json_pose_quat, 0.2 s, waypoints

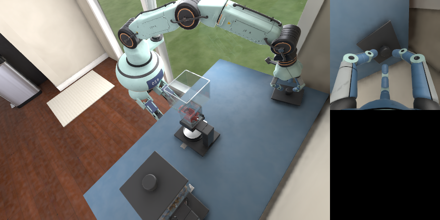R 701 222 71, 27 23 -93, 71 60 36, 40, tips 0 -28 147, 24 14 147, -24 14 146. Base. Camera 747 -443 686, -54 32 -78, 71 67 -22
{"arm": {"position": [0.701, 0.222, 0.071], "rotation": [0.075, 0.415, 0.892, 0.164], "gripper": 0.040, "thumb": [0.000, -0.028, 0.147], "index": [0.024, 0.014, 0.147], "middle": [-0.024, 0.014, 0.146]}, "base": [0.000, 0.000, 0.000]}

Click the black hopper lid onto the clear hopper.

{"arm": {"position": [0.710, 0.231, 0.041], "rotation": [0.076, 0.415, 0.891, 0.166], "gripper": 0.032, "thumb": [0.000, -0.023, 0.147], "index": [0.020, 0.012, 0.147], "middle": [-0.020, 0.012, 0.146]}}
